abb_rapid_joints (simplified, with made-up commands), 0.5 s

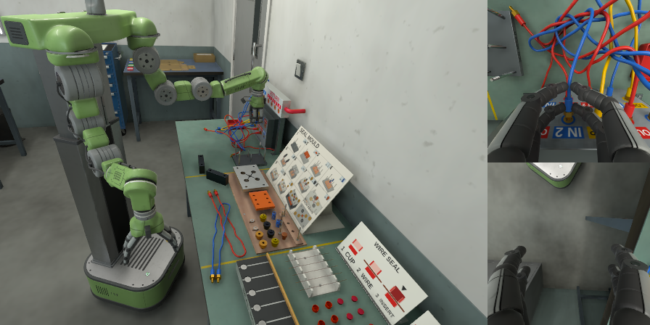R joints 34 -18 65 64 56 -143 -13, 406 -420 52, 0 0 -100, 82 57 0, 126, tips 18 -74 147, 18 74 147, -18 74 147, -18 -74 147. L joints 33 24 58 26 52 -137 -42, 537 490 140, -1 0 -100, -48 88 0, 2, tips 19 9 148, 18 -9 148, -18 -11 146, -18 11 146. Torso joints 694. Base. Camera 787 -938 756, -17 83 -52, 97 24 6
T_ROB_R: MoveAbsJ [34.5,-18.2,64.6,64.1,56.3,-143.0,-13.0], v10, fine, tool0;
T_ROB_R: g_MoveTo 126.1;
T_ROB_R: Set_thumb [18.4,-73.8,146.7];
T_ROB_R: Set_index [18.4,73.7,146.7];
T_ROB_R: Set_middle [-18.4,73.7,146.7];
T_ROB_R: Set_ring [-18.4,-73.6,146.7];
T_ROB_L: MoveAbsJ [32.6,23.7,57.6,25.8,51.6,-137.0,-42.1], v10, fine, tool0;
T_ROB_L: g_MoveTo 1.9;
T_ROB_L: Set_thumb [18.7,9.3,147.6];
T_ROB_L: Set_index [18.4,-8.5,148.0];
T_ROB_L: Set_middle [-18.4,-10.9,145.8];
T_ROB_L: Set_ring [-18.4,11.4,146.0];
Set_torso [694.2];
Set_base [0.0,0.0,0.0];

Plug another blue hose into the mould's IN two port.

T_ROB_R: MoveAbsJ [34.2,-17.8,64.4,63.8,56.1,-143.0,-12.8], v10, fine, tool0;
T_ROB_L: MoveAbsJ [32.5,30.2,51.1,24.4,49.4,-133.6,-44.3], v60, fine, tool0;
T_ROB_L: g_MoveTo 0.0;
T_ROB_L: Set_thumb [18.5,-21.1,128.9];
T_ROB_L: Set_index [18.4,32.3,118.2];
T_ROB_L: Set_middle [-18.4,26.1,121.2];
T_ROB_L: Set_ring [-18.4,-26.3,121.4];
Set_base [-0.2,-0.1,0.0];
